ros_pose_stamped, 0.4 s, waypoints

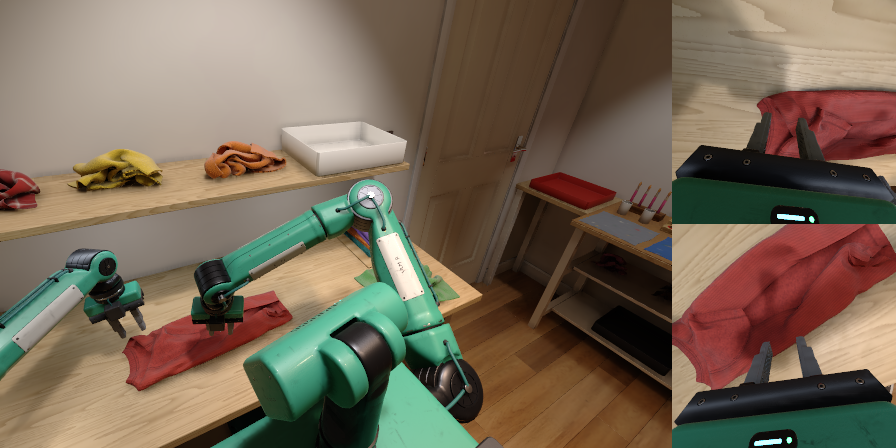R 514 43 80, 27 -4 -96, -39 -92 -7, 34. L 640 228 68, -4 -15 -99, -10 -98 16, 34. Base. Camera -118 170 757, 70 -51 -51, -56 -83 7
right_pose: {position: {x: 0.5142, y: 0.0430, z: 0.0804}, orientation: {x: -0.970, y: 0.204, z: -0.135, w: 0.008}}
right_gripper: {position: 0.0338}
left_pose: {position: {x: 0.6395, y: 0.2284, z: 0.0682}, orientation: {x: 0.996, y: -0.049, z: -0.018, w: 0.077}}
left_gripper: {position: 0.0345}
base: {forward: 0.0000, left: 0.0000, turn_left: 0.000}

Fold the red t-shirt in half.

right_pose: {position: {x: 0.5138, y: 0.1998, z: 0.0557}, orientation: {x: -0.980, y: 0.060, z: -0.188, w: -0.029}}
right_gripper: {position: 0.0369}
left_pose: {position: {x: 0.6432, y: 0.2210, z: 0.0594}, orientation: {x: 0.997, y: -0.049, z: -0.060, w: 0.025}}
base: {forward: 0.0000, left: 0.0001, turn_left: 0.000}
